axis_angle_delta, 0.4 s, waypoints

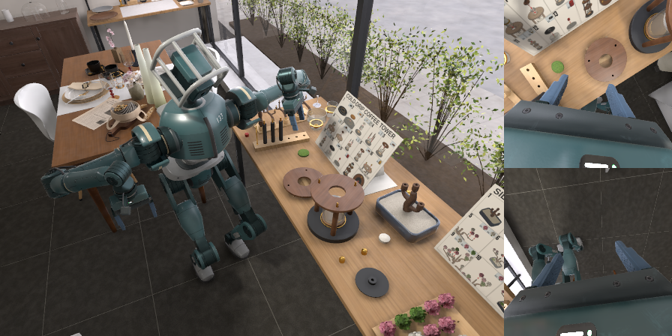R 268 -370 216, 0 0 -100, -12 -99 0, 97. L 242 361 272, 20 13 -97, 49 -87 -2, 72. Base. Camera 1115 -431 1053, -64 40 -66, 58 81 -7

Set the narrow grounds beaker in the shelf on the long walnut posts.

left position: -6.3 12.8 -3.0; rotation: 0.10 -0.13 0.99 22.9
